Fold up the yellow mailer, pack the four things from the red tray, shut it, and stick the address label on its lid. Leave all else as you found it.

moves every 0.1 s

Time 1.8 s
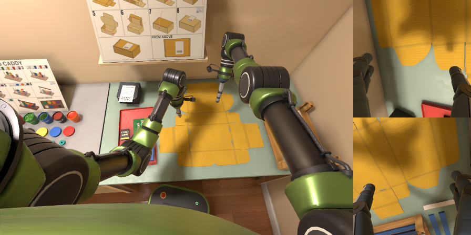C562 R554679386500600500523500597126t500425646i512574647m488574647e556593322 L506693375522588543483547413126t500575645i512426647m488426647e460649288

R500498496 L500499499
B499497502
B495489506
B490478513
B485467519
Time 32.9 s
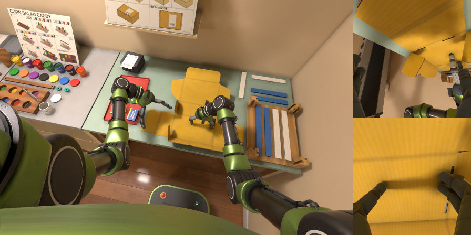C562 R534718353501600500598499480089t500446645i512553646m488552646e553650264 L473699356545572448581491557126t500587639i512413638m488415640e443649290

L499492503516510495500t500493504m500505503
Rm500501501 L499493502516511495500t500494503i500512507m500506503
L499494503516511495500t500493504i500507504m500505503
L498494503515510496500t500493504i500506503m500510504
Rt500499501 L498495503515510495500t500496502i500505501m500505502
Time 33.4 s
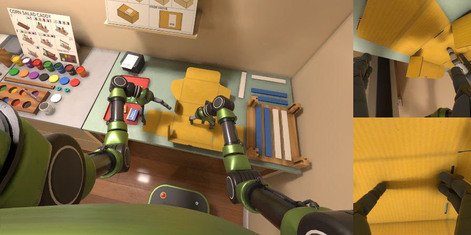C562 R534718353501600500598499480089t500446645i512553646m488553646e553650264 L472697358544580459588472539126t500576645i512426646m488426646e443650289

Rm500502501 L498497503515509495500t500495502i500505501m500509502
L497498503515509496500t500496501i500505500
L497500503515508496500t500489500i500505500m500506500
L496502504514508496500t500496500i500504500m500505500
L495504504514508496500t500490499i500504500m500505500
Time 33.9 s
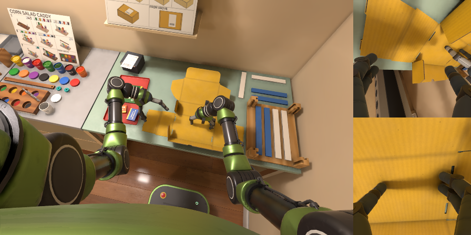C562 R534718353501600500598499480089t500446646i512553646m488553647e553650264 L471697360545585473589459519116t500567646i512434647m488435647e442651287

L493506503513507496500t500496500i500504500m500505500
L492509502512507497500t500490500i500510500m500505500
L492511502512506497500t500496500i500504500m500505500
L491513502511506498500t500494500i500510500m500505500
L490514501510506498500i500504500m500505500
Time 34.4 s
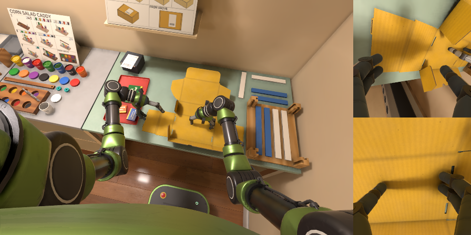C562 R534718353501600500598499480089t500446646i512553646m488553647e553650264 L467701362547587484588452502097t500557646i512444647m488442647e441651286

L490516500509507498500t500496500i500504500m500505500
Rt500498500 L489516499509507498500t500496500i500504500m500505500
L488516498508507498500t500496500m500505500
Rm500503501 L488515497507506498500t500497500i500504500m500504500
L491512497505505499500t500493500i500504500m500506500
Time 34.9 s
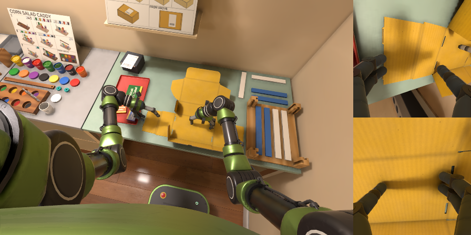C562 R534718353501600500598499480089t500446646i512553646m488553647e553650264 L462708362549586490585450487086t500552646i512449647m488449646e439650287

L495507498503503499500t500499500i500501500m500501500
Lt500493500i500505500m500506500
Rt500498499m500503500 Lt500502500i500499500m500499500
L501500499i500499500
hold
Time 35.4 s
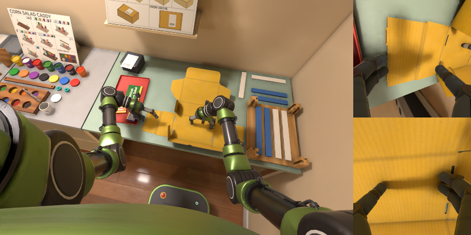C562 R534718353501600500598499480089t500446645i512553646m488553646e553650264 L461710361550586491585449484083t500550646i512450647m488451646e439650288

hold
Rt500498500
hold
Ri500500501
Rt500498501
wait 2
Rt500497500
L501500499
L503504501
L505508503
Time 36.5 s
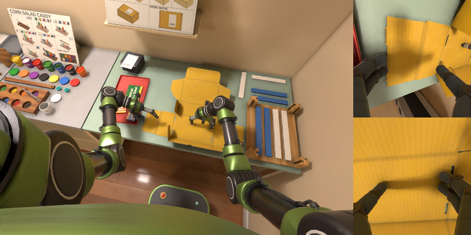C562 R534718353501600500598499480090t500446646i512553647m488553647e553650264 L461710361550586491585449484084t500551646i512450647m488450646e439650288

L506508503
L507504502
Rm500504500 L508501500
L509499498
L508496498
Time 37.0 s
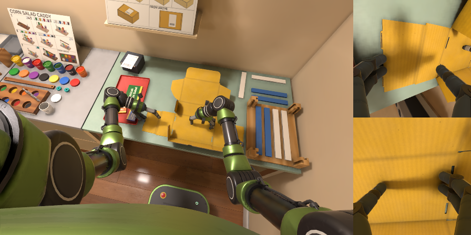C562 R534718353501600500598499480090t500446646i512553647m488553647e553650264 L464712362549587491585450484086t500551646i512449647m488448646e440650289

L506493498
Ri500499500 L505490498i500503500m500504501
L505488498i500505500m500506501
L506484498i500506500m500507501
Rm500503501 L507481498i500507500m500509501
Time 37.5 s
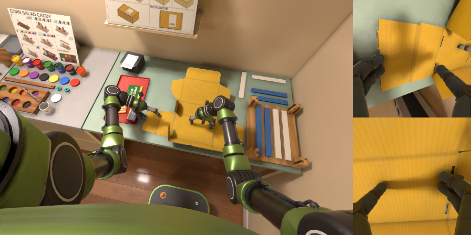C562 R534718353501600500598499480090t500446646i512553646m488553646e553650264 L465708362549587491585450484089t500551646i512445646m488445646e440650287

L510479497i500508500m500510501
L513479497i500509500m500511501
L516480496
L518483496i500509500m500512500
L518486496500500499500i500504501
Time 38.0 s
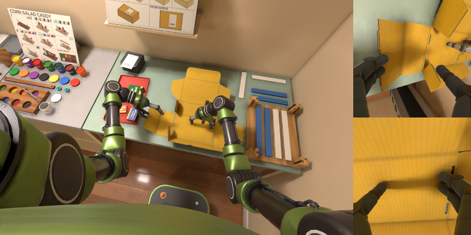C562 R534718353501600500598499480090t500446646i512553647m488553647e553650264 L469699361548587491586451484085t500551646i512453646m488445646e442651284

L516490496i500498501m500514501
Rm500503500 L512494497i500496501m500514501
L506497498i500496500
L492499501m500512501
L478501504
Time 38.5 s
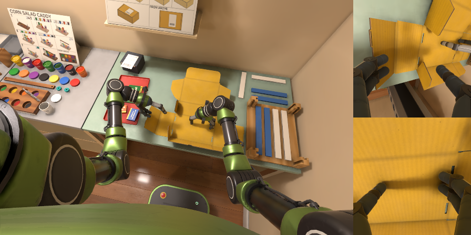C562 R534718353501600500598499480090t500445646i512553646m488553647e553650264 L472695360548587491586451484081t500551646i512451647m488456647e443652283

L469511506m500499500
Ri500501500 L468524506m500492500
L479537504m500491500
L491540501
L499529500
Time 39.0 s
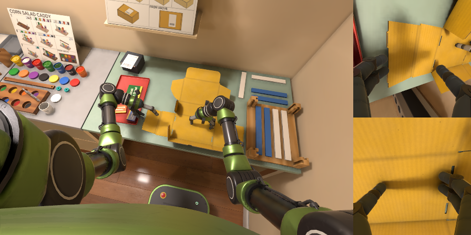C562 R534718353501600500598499480090t500445646i512553646m488553646e553650264 L461706363550586491585449484083t500551646i512450647m488451647e439650288

Rt500499500 L501514499
hold
hold
Ri500501501
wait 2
L511499502503493496500t500499500i500501500m500501500
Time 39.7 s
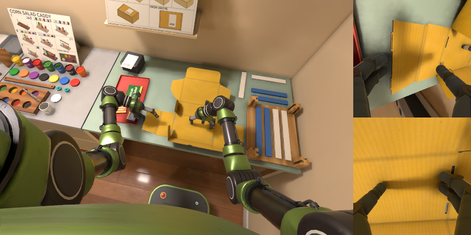C562 R534718353501600500598499480090t500446645i512553647m488553647e553650264 L461710362549587491585450484084t500551646i512450647m488451647e439650289

L522497503505488492500t500492500i500506500m500506500
L529491499504488488500t500496500i500505500m500504500
R502508497 L531483495502493486500t500496500i500505500m500504500
L530474493502496486500t500496500i500505500m500499500
L529468492503497486500t500495500i500503500m500503500
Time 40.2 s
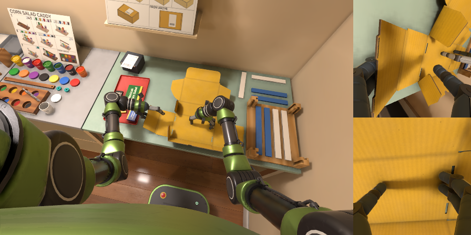C562 R534718353501600500598499480090t500446645i512553647m488553647e553650264 L472705362563577502577437493074t500545646i512455647m488454647e441652281

L529465492504495486500t500487498i500509499m500510499
L530466490505494486500t500486498i500511499m500513499
L534470489505493486500t500482496i500515498m500517498
L537474489505494486500i500511499m500514499
L541482489503495488500t500508502i500497501m500501501
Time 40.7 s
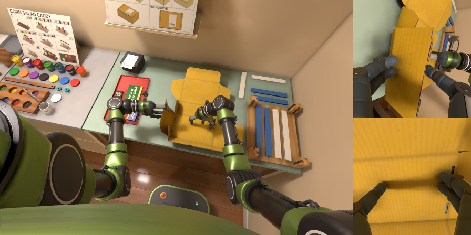C562 R534718353501600500598499480090t500446645i512553647m488553647e553650264 L486690358577562512563423494040t500525642i512470645m488467646e445654268

L540489490502496491500t500513503m500496501
L529495493t500514503m500495501
Lt500508501m500496501
Rm500502500 Lt500502500
hold
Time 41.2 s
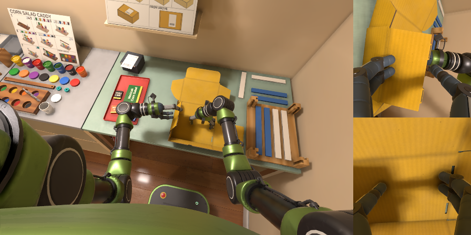C562 R533718353501600500598499480090t500446645i512553647m488553647e553650264 L497687356581556516557418495060t500540646i512463647m488463647e446655263

Ri500500499 Lt500498500
hold
Lt500499500
Ri500500501 L501498500t500502500i500497500m500496500
Ri500500501 L497486501501500503500
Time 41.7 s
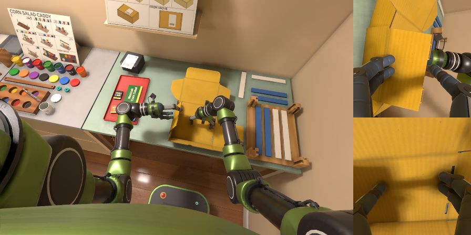C562 R534718353501600500598499480090t500445645i512553646m488553646e553650264 L497687356581556516558418495061t500539646i512462647m488461647e446655263

L494473502501500506500t500504500i500496500m500494500
L493462502501500509500t500504500i500497500m500495500
L495457501501500510500t500505500i500496500m500495500
Rt500499500 L499457501501500510500m500496500
Rt500500501m500502501 L503462499501500511500t500505500i500495500m500495500
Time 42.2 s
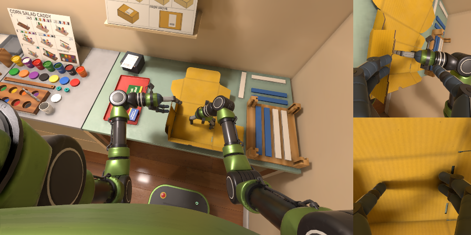C562 R534718353501600500598499480090t500445645i512553646m488553646e553650264 L494670357573567517568427493073t500545646i512457647m488453647e446655263

Rt500500501 L510484495503501514500i500495500m500496499
Rt500501500 L516509490505503517500t500505500i500494500
Rt500500499 L521527486507504519500t500504500i500495500m500499500
L523534484508505521500t500505500i500495500m500498500
L524537483509505521500t500505500i500495500m500497501
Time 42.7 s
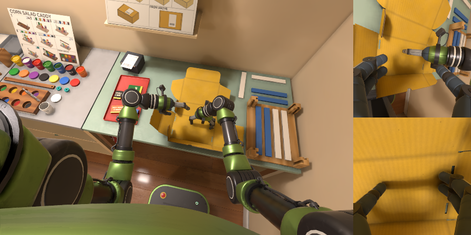C562 R534718353501600500598499480090t500446645i512553647m488553647e553650264 L501677352552582521585450484085t500551646i512450647m488449646e446655259

Rt500500501 L525539483509505521500t500504500i500496500m500497500
L525540484509505520500t500505500i500495500m500495500
L524540484509505519500t500505500i500495500m500496500
L523540486509505517500m500496500
L522540488508505516500i500497500
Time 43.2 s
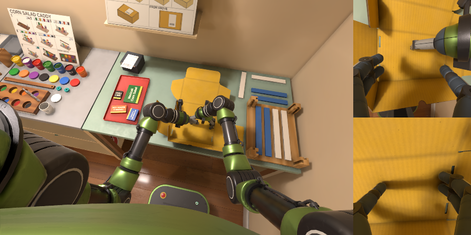C562 R533718353501600500598499480090t500446646i512553647m488553647e553650265 L511695345528591531594480472098t500558646i512443647m488443647e444655255

L520539492508504514500
Rt500501500 L517537495507503513500
L511534498507502511500
Ri500501500 L504531501506500509500
L496527504505499507500
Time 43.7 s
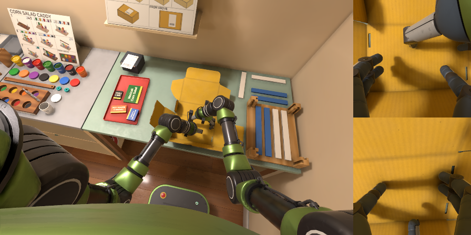C562 R533718353501600500598499480090t500446645i512553647m488553647e553650264 L516711344513591540595501468099t500558646i512442647m488443647e444655256

L490524505504498505500
L490521504
L494518502501499502500
L498511500
hold
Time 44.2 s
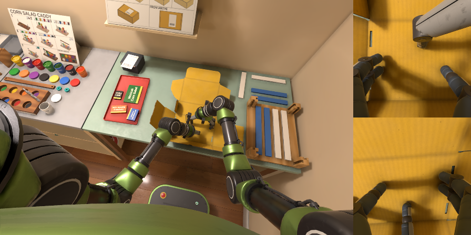C562 R534718354501600500598499480090t500446645i512553647m488553647e553650265 L513717346510590543595504469100t500559646i512442647m488443647e444655257

hold
R508495492501502502500 Lm500499500
R514481486503504504500t500498501i500504501m500505501 Lt500501500
R516468482505505505500t500497500i500503500m500506500
R515461479506505504500t500495500i500504500
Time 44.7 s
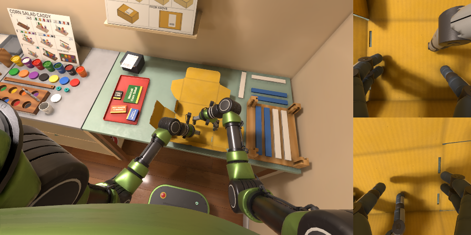C562 R537711349497600504597504476096t500444646i512556647m488558647e554652258 L513717346510590543595504469099t500558645i512442647m488442646e444655256

R513462473505504502500t500495499i500503499
R512464468505504501500t500494500i500505500m500503500
R512468463505504500500i500504500
R512473458504505499500t500496500i500504500m500503500
R512480454503505498500 Lm500499501
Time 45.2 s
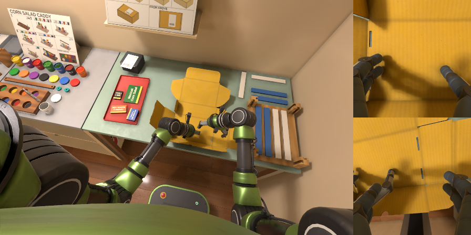C562 R543696333497599512595507469108t500437646i512562647m488562647e554655239 L513717346510590543595504469099t500558645i512442647m488442646e444655256

R512487450502505497500t500498500i500503500m500503500 Lt500502500
R514495448500506496500t500498500
R515501447499507496500t500497500i500503500m500503500
R516508448498508496500t500498500
R518513450498509495500t500498500i500502500m500502500
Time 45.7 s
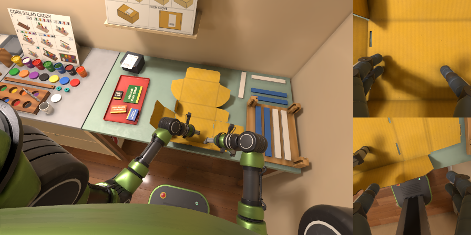C562 R549695310504599513592502460115t500433645i512566647m488565647e550653214 L513717346509590543595505469099t500559645i512442647m488442647e444655257

R519519455497511495500
R521523461497513494500t500498500i500502500m500502500
R523527470498514495500
R526529480499516495500t500498500i500502500m500502500 Lt500503500
R528529491500518496500
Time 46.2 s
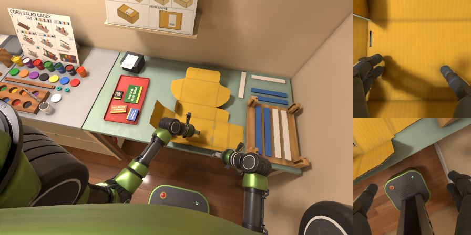C562 R559706296513599508581494441121t500430645i512569647m488568647e544647199 L513717346509590543595505469099t500559645i512442647m488442647e444655257

R528525500501518496500t500496500i500504500m500504500
R523513509500514498500
R516500514499509500500t500496500i500503500m500503500
R510491517498505502500t500496499i500504499m500504499 Lm500498500
R507489517497504503500t500496499
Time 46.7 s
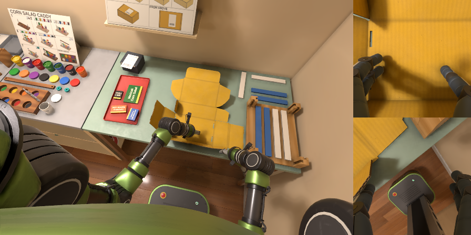C562 R567709299515599504570493429126t500425645i512574646m488574646e542649203 L513717346509590543595505469100t500559645i512442647m488443647e444655257

R503490517495505504500t500493497i500506498m500506497
R499491518493507505500t500496498i500502499m500503499
R493493519490509507500t500491495i500506496m500507496
R487494519489511509500i500504498m500504498 Lm500498499
R478496519487513510500t500490494i500505497m500504497
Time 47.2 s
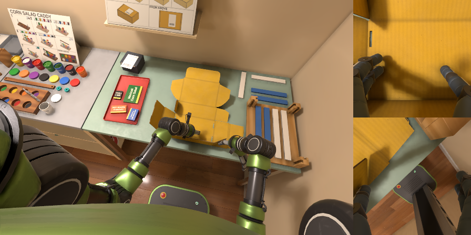C562 R565706307504599490561489421126t500418642i512581643m488581643e547653215 L513717346510590543595504469099t500558646i512442647m488442647e444655257

R470497517485515511500t500491495
R463501512485514511500 Lt500504500m500498500
R459506506487513512500t500494496m500501499
R460511496489511512500
R465514489491510511500t500499499
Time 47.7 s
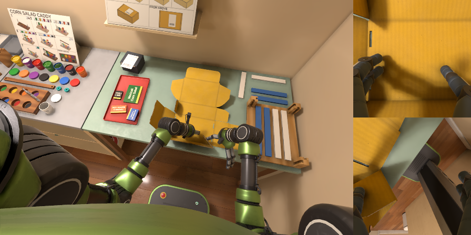C562 R548708309483594471546482413126t500411637i512582642m488582641e552654225 L513717346510590543595504469100t500559646i512442647m488442646e444655256

R477511489494506508500t500501500
R491505494t500502501
R510493503t500503502
R525485508500501501500t500501501m500501500
R538482506499502502500t500506503i500496502m500497502
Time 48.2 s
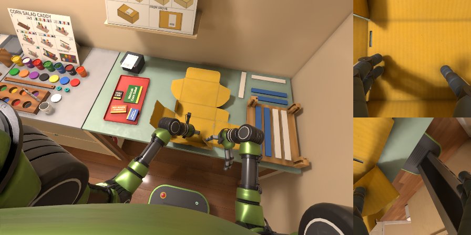C562 R549706309476592469543481412126t500412638i512582642m488583641e552654226 L513717346510590543595504469100t500559646i512442647m488443646e444655256

R545485500497503503500t500508504i500494503m500494503 Lm500497501
R543489503495504505500t500505502i500497501m500497501
R537492510493505506500t500497498i500505497m500504497
R531493516493506507500t500490494i500512493m500511493 Lt500504499m500497500
R528495519493506508500t500493496i500509495m500509495
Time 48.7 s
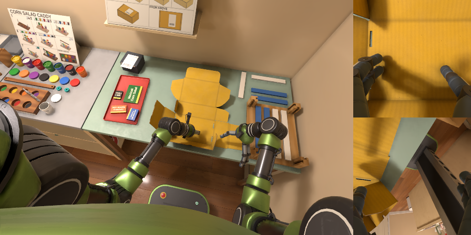C562 R566702312465587464538478410126t500412637i512586639m488585639e554655237 L513717346509590543595505469100t500559646i512442647m488442647e444655256

R526496523493507508500t500491494i500511493m500511493 L498508500500500501500t500499500i500501500m500499500
R525498528493507509500t500496497i500505496m500505496 Lt500494500i500505500m500504500
R523502536493507510500t500493495i500508495m500508495 Lt500493501
R522506543494507511500t500497498i500503498m500503498 Lt500494501i500503500
R520509547494507511500t500493496i500507496m500507496 Lt500496501i500499500m500503501
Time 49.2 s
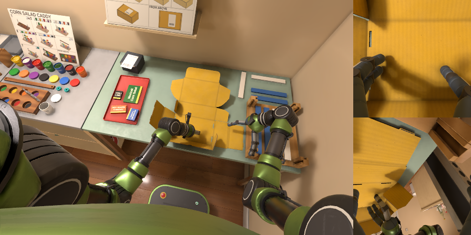C562 R576702326448576460533474409126t500404632i512595633m488595633e566651256 L513717346510590543595504469097t500558645i512446647m488442646e443655256

R519510548495507511500t500495497 Lt500498501
R517512546495507510500t500494496i500506496m500506496 Li500498500m500502501
R515515542496507508500t500497497 Lt500499501i500498500
R508523528497506503500t500498498i500502498
R501529513499505498500
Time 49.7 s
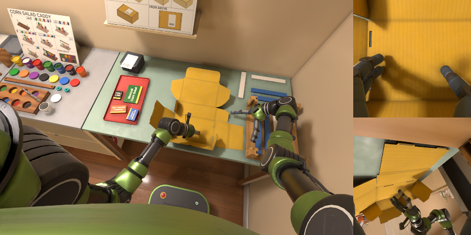C562 R583709344435565461527471408126t500397627i512602629m488601629e581638280 L513717346510590543595504469099t500559645i512444647m488442646e443655256

R497524502m500501499 Li500499500
Lt500499500m500501500
hold
R499501500
R499500500
Lt500499501
hold
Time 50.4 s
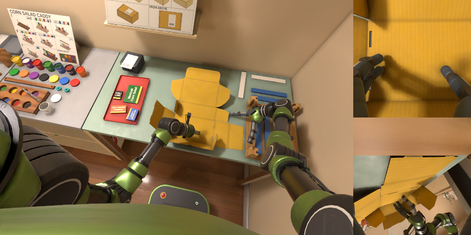C562 R582714344437567462525471407126t500397627i512601629m488601629e581637281 L513717346510590543595504469099t500559645i512443647m488442646e443655256

R498500500
R493500501500500501500
R487499502500499503500 L499507499
R481494499499500507500
R477488495499500511500
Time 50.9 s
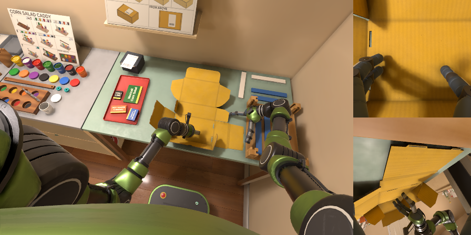C562 R578713344433564462526472408126t500397627i512601629m488601629e580638281 L513717346510590543595504469099t500559645i512443647m488442646e443655256

R475481484499501514500
R473478475501500514500
R467481474501500510500
R460487479501499506500
R454497490
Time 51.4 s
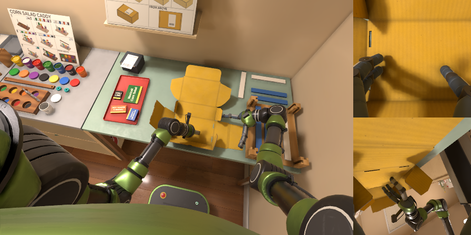C562 R563705336424554463530477407126t500397626i512601629m488601629e572646269 L513717346510590543595504469099t500558645i512443647m488442646e443655256

R452506500499500500500
R457515509
R464521513499500499500
R478517510
hold
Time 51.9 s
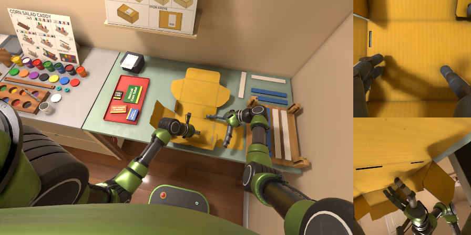C562 R548711340425554462530476408126t500397627i512601629m488601629e567647269 L513717346510590543595504469099t500559645i512443647m488442646e444655256

R503497499
R510490494
R514486492
R515483492501499500500
R511475496508495501500
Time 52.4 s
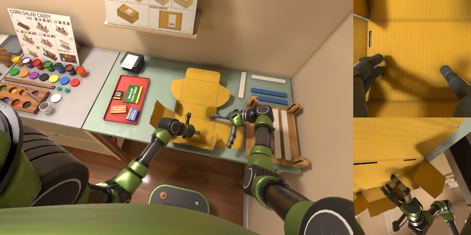C562 R552706337425554462530477407126t500397627i512601629m488601629e567648266 L513717346510590543595504469099t500559645i512443647m488442646e444655256

R507468501515490502500t500505503i500497502m500497502
R507468505519488501500t500504504i500497503m500497503
R509473507518488500500t500510507i500491506m500491506
R511482507516490498500t500516510i500486509m500486509
R512488508514491497500t500517510i500485508m500485508
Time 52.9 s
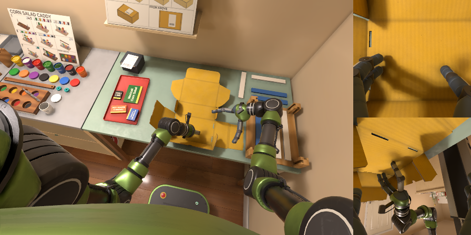C562 R557695340432564466545501411126t500411637i512590637m488590637e567649265 L513717346510590543595504469099t500559645i512443647m488442646e444655256

R512495509513492495500t500500499i500499500m500499500
R511499511512492493500t500499500i500497502m500497502
R508502512510492492500t500502502i500496503m500496503
R506504513509492491500t500503502i500495503m500495503
R503504513509490490500t500504503i500496503m500496503
